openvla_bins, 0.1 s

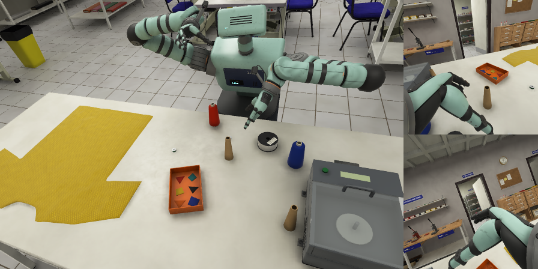R -14 -287 790, 55 71 -45, -79 27 -54, 81, tips 13 -10 103, 18 89 104, 3 90 105. L 164 -61 912, -47 56 68, 18 -70 69, 61, tips 13 11 103, 13 -89 104, 5 -37 62. Camera 1563, -11 -73 -68

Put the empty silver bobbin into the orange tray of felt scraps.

128 128 128 128 128 128 255 128 128 128 128 128 128 128 128 128 124 129 143 123 147 130 191 128 128 128 128 128 128 128 128 128
